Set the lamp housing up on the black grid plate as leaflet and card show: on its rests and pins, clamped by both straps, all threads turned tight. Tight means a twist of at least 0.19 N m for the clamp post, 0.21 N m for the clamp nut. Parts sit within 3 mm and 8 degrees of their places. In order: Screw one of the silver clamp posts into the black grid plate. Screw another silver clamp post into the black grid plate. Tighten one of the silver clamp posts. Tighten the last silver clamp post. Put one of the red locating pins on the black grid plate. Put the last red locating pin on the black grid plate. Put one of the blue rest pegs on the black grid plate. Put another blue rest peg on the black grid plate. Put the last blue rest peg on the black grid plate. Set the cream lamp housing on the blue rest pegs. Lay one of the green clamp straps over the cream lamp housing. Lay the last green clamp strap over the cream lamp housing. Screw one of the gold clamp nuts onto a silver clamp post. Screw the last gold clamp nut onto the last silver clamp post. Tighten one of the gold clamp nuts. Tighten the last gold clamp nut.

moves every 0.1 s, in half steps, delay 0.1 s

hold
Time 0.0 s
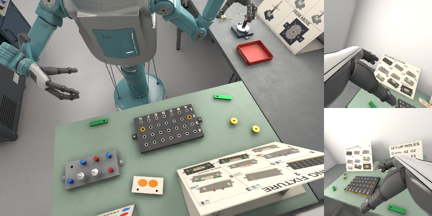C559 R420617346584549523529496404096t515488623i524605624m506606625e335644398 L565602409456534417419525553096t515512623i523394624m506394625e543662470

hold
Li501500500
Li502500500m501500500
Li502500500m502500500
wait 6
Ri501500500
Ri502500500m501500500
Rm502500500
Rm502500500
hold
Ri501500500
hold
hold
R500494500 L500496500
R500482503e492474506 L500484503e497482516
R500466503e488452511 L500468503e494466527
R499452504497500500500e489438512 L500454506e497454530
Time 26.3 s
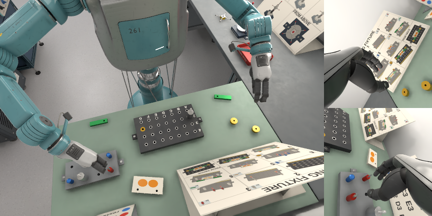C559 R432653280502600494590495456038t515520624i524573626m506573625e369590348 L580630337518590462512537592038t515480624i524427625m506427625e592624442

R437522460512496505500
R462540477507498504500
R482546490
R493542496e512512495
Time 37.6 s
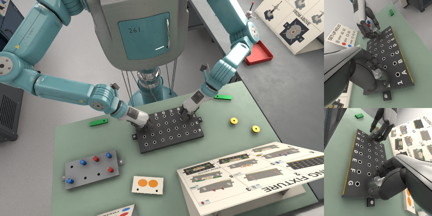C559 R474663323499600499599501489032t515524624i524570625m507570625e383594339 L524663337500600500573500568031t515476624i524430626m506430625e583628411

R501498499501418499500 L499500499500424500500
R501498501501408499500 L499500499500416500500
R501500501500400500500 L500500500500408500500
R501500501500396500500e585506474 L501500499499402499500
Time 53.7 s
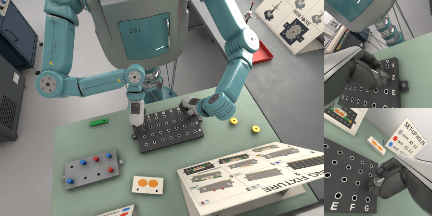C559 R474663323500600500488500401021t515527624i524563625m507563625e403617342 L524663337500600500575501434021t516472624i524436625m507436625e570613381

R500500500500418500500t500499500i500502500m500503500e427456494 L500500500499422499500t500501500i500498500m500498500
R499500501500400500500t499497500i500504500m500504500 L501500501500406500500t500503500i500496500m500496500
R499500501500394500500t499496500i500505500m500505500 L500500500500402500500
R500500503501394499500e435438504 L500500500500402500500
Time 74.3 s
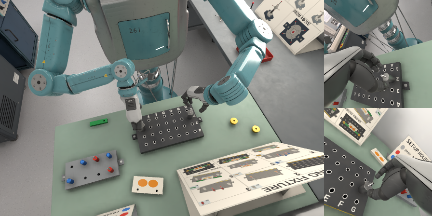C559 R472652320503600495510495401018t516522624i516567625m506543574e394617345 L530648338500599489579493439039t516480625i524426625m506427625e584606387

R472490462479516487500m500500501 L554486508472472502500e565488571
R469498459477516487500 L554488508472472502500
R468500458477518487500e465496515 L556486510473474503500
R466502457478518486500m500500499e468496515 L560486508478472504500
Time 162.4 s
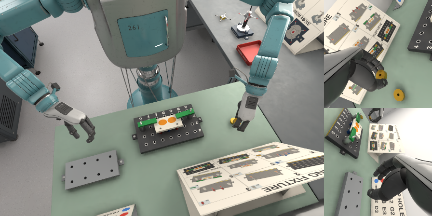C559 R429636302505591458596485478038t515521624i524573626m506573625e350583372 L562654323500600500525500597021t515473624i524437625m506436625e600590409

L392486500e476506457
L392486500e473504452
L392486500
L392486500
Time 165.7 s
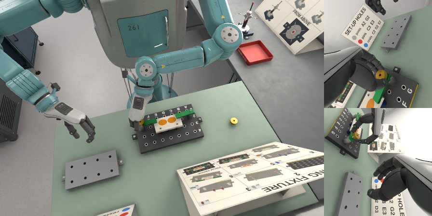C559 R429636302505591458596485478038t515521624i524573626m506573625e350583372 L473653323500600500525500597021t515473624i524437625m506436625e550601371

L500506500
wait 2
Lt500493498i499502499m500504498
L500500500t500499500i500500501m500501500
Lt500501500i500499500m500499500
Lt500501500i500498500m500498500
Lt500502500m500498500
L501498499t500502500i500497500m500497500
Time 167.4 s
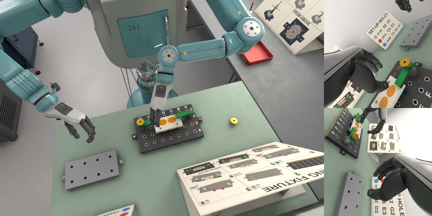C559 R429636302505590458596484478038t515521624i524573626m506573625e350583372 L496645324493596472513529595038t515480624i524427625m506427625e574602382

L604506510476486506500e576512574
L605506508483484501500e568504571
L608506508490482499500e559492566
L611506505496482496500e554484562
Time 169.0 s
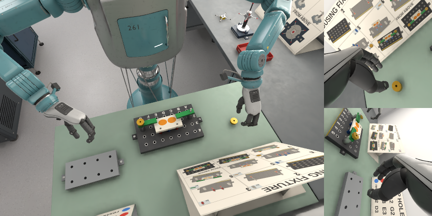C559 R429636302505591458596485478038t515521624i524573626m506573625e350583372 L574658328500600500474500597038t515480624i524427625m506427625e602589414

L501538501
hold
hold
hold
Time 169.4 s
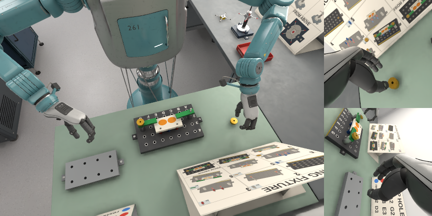C559 R429636302505591458596485478038t515521624i524573626m506573625e350583372 L575663328500600500474500596038t515480624i524427625m506427625e601592413

hold
L491506513e503496505
L482514527
L484522524
L491532513
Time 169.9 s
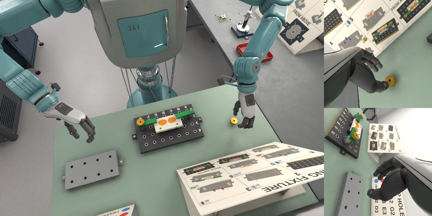C559 R429636302505591458596485478038t515521624i524573626m506573625e350583372 L572665331500600500474500596038t515480624i524427625m506427625e602592415

L497536503
L499534501
L500520500
L500508500
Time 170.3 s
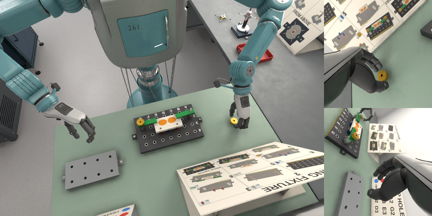C559 R429636302505591458596485478038t515521624i524573626m506573625e350583372 L572672333500600500474500596038t515480624i524427625m506427625e601595414

hold
hold
Rt500498500i500502499m500502500 Lt500497500i500502500m500503500
Lt500495500i500504500m500505500
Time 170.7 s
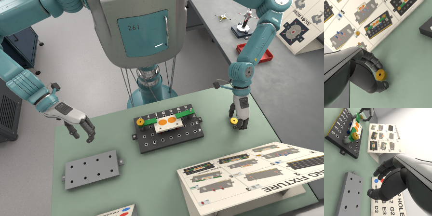C559 R429636302505591458596485478038t515520624i524574626m506574625e350583372 L572672332500600500474500596037t515479624i524427625m506427625e601596414

Lt500495500m500505500
Lt500496500i500504500m500505500
Lt500496500i500504500m500505500
Lt500496500i500504500m500505500
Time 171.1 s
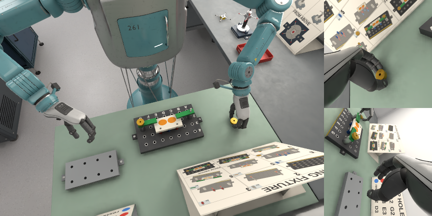C559 R429636302505591458596485478041t515519624i524575625m506575625e350583372 L572672332500600500474500596026t515474624i524433625m506434626e601596414

Lt500501500i500504500m500501500
Li500504500
Lt500495499i499500500m500503499
Lt501488497i499502499m500506498
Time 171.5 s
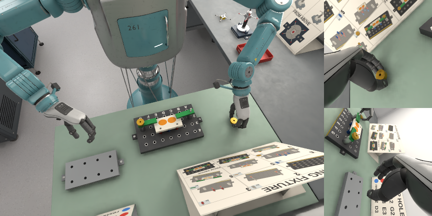C559 R429636302505591458596485478041t515519624i524575625m506575625e350583372 L572672332500600500474500596025t515475624i524435625m506435626e601596414

R501500501500498500500 L500496500t501486497i499503499m500506498
R509502505500492503500 L499476501
R517504508499482507500 L494450500500498500500m500506498
R525504511498472509500 L477434501500494500500i500505498m500507497
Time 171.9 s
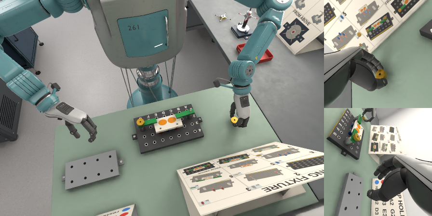C559 R431636303505591458598487484041t515519624i524575625m506575625e351584371 L571667333500600500473500596023t515472624i523434625m506435626e602594415

R529506515496466510500 L459430504500488500500e499476483
R532506515498464511500 L438438506500480500500t501487497i499506499m500508497
R532506515498466511500 L420452506501474501500t501485496i499506499
R532508515498466511500 L405462507501470501500m499508497
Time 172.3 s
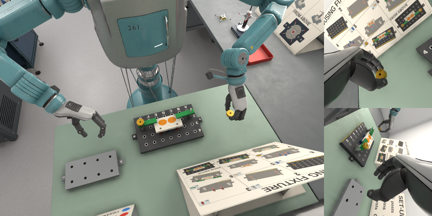C559 R438637306509590458599495510041t515519624i524575625m506575625e355586366 L559655334500600500460500592022t515472624i524435625m507435625e600591409

R534508517498464511500 L400466510501468499500
R534506517496464513500 L397468510501468499500e438512413
R532506515496464513500 L397468510500468500500e427510411
R532506515498464511500 L400474510500470500500e419512417
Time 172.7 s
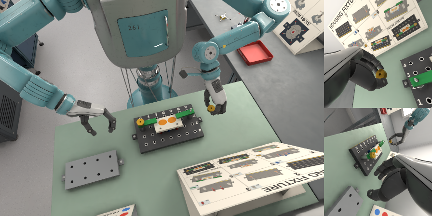C559 R445639310512590458593504536041t515519624i524575625m506575625e360589360 L538647336500600500440500580022t515472624i524435625m506435625e587594391

R532508515501466511500 L411482509501472499500e419506425
R532506515501466511500 L441506506501482499500e442498451
R532506515503466511500 L470526503500492500500e469504478
R533504514508466512500 L492524500e488506495
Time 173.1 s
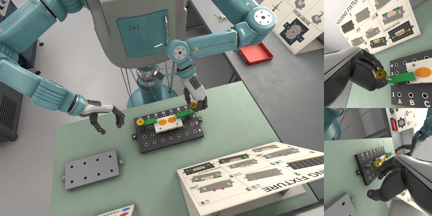C559 R451640313515592463581511558041t515519624i524575625m506575625e368591353 L524648337500600500429501571022t515472624i524435625m506435625e575595380

R532506512509466514500
R532506512511466512500
R532506512513468512500
R532506512512468513500
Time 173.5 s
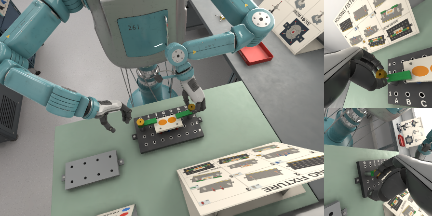C559 R458642316514595474563512577041t515519624i524575625m506575625e379592345 L524649337500600500429500571022t515472624i524435625m506435625e575595380

R532504512512466513500
R532504512512466513500
R530506511512468513500
R532506512513468512500e569494476
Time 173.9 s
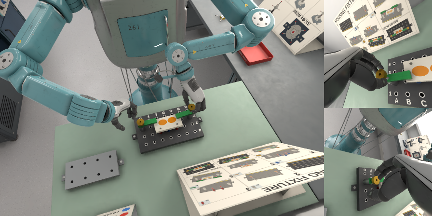C559 R465643319510598486541509591041t515519624i524575625m506575625e394593338 L524649337500600500429500571022t515472624i524435625m506435625e575595380

R532506512513468512500
R533506511512468513500 L500500500
R532510512511468512500
R526522510508474509500
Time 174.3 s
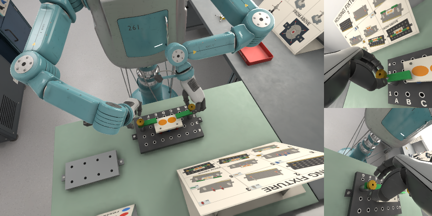C559 R471645322503600497517503598041t515519624i524575625m506575625e410592335 L524649337500600500429500571022t515472624i524435625m506435625e575596380

R517534508506482508500
R509542505504490504500
R503540503
R500526500
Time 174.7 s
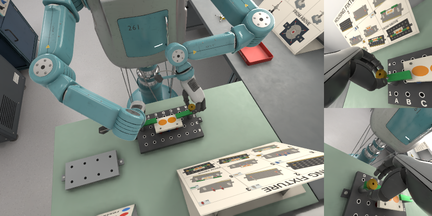C559 R474652323500600501508499600041t515519624i524575625m506575625e417596335 L524649337500600500429500571022t515472624i524435625m506435625e575596380

hold
hold
hold
L500504500t500485496i499507498m500508497
L500506500
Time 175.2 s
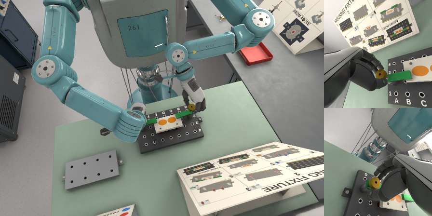C559 R474654323500600500508500600041t515519624i524575625m506575625e417597336 L524649337500600500429500571022t515472624i524435625m506435625e575596380

L500508500
L500506500
L499506501
L500506500500498500500
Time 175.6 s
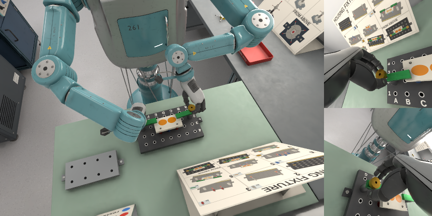C559 R474654323500600500508500600041t515519624i524575625m506575625e417597336 L524651337500600500429500571022t515472624i524435625m506435625e575597381

L500504500
L500502500
hold
hold
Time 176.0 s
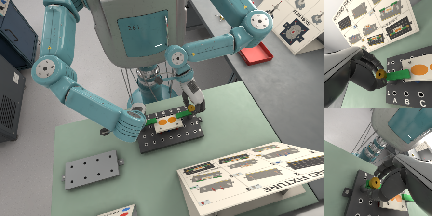C559 R474654323500600500508500600041t515519624i524575625m506575625e417597336 L524652337500600500429500570022t515472624i524435625m506435625e574597381

L500504500
L500508500
L500510500
L500508500
L500506500
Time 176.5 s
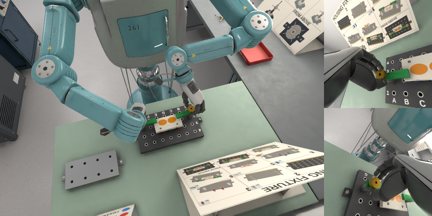C559 R474654323500600500508500600041t515519624i524575625m506575625e417597336 L524653337500600500429500570022t515472624i524435625m506435625e574598381

hold
hold
Rt500505500i500496500m500495500 L500502500500502500500t502479493i498509497m500511496
R500500500500502500500 L500502500500504500500t502478493i498510497
R500500500500504500500t500505500i500496500m500495500 Lt502477493i498511497m500512496
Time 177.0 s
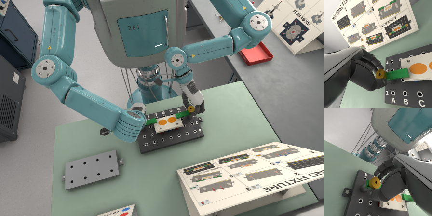C559 R474654323500600500509500600037t515521624i524573625m506573625e417597336 L524654337500600499429500571021t515472624i523436625m506435625e574598381

R500500500500504500500t500504500i500496500m500495500 L500502500500504500500
Rt500504500i500496500m500495500
R500500500500502500500i500496500m500495500 L500502500501504501500
R500500500500504500500t500504500i500496500m500495500
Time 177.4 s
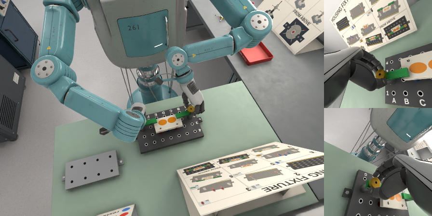C559 R474653323500600500511500599026t515526624i524568625m506567626e417597336 L524653337500600499431500572021t515472624i523436625m507436625e575598381

R500500500500504500500t500499500i500496500m500500499 L500502500500504500500
R500500500500504500500i500499500 L500502500500504500500
R500500500500510500500t501509498i500498499m500495498 L500502500500510500500
R499502499500544500500t501517496i499494499m500491498e460500502 L500502500500544500500
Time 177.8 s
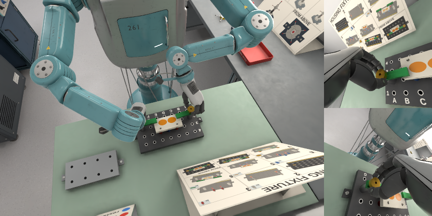C559 R474653323500600500514500599026t515526624i524566625m506566625e415597336 L524653337500600500433500574021t515472624i523436625m507436625e576597382

R499502499500580500500t501511498i499496499m500494499 L500502500500580500500
R499500499500598500500t502511497i499495499m500494498 L500502500500598500500e568460550
R499502499500602500500t503514496i499493498m500492497 L500502500500604500500
R499502499501602499500t503516496m500491497 L500502500501604501500
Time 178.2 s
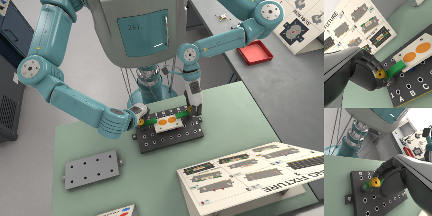C559 R474654323499600500565501576022t514528624i524566625m506564625e398598339 L524654337500600500483500599021t515472624i523436625m507436625e588590391

R497500500501600499500t503518494i499491497m500490496e415494526 L499502501501602501500e540456539
R497500500501592499500t503520494i498490497m500489496 L499502501500592500500
R497500500500582500500t503521493 L499502501500582500500e507442501
R499500501500574500500 L500502503501574501500
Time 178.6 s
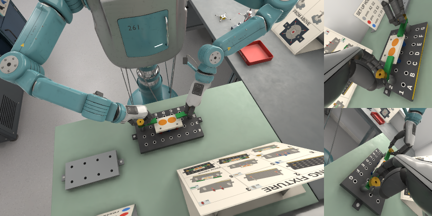C559 R473654323499600500599500517021t515529624i524565625m507564625e384597343 L524654337501600500550499586021t515472624i523436625m507436625e594580396

R500500500500566497500e474508517 L501502501501566501500
R499500501499558499500 L500502500500558500500e489484485
R499500501500556500500 L500502500500554500500e497528497
R499502501501564501500 L500502500500562500500e497566500
